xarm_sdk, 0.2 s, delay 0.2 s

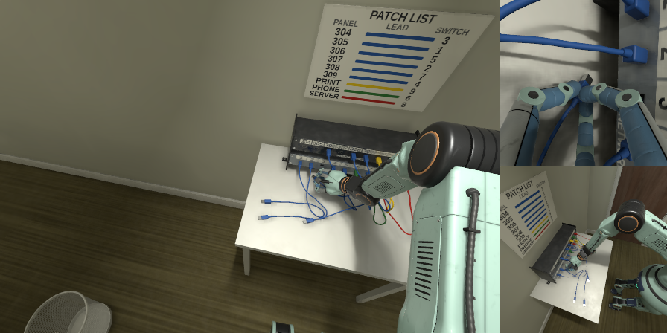R 607 59 26, 56 46 -69, 82 -44 37, 3, tips 0 -12 146, 2 1 140, -10 10 147. Base. Camera 47 226 758, 61 13 -78, 21 -98 0
arm.set_servo_cartesian([606.7, 59.1, 25.7, 151.7, -38.5, 80.1])
arm.set_gripper_position(19)
arm.move_thumb(0.0, -12.0, 145.7)
arm.move_index(2.0, 1.3, 140.5)
arm.move_middle(-10.5, 9.9, 146.6)
base.move(0.0, 0.0, 0.0)

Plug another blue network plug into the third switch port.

arm.set_servo_cartesian([606.7, 59.1, 20.2, 151.9, -38.4, 80.1])
arm.set_gripper_position(0)
arm.move_thumb(0.0, -2.0, 140.7)
arm.move_index(-1.0, -0.7, 139.5)
arm.move_middle(3.6, -2.1, 137.6)
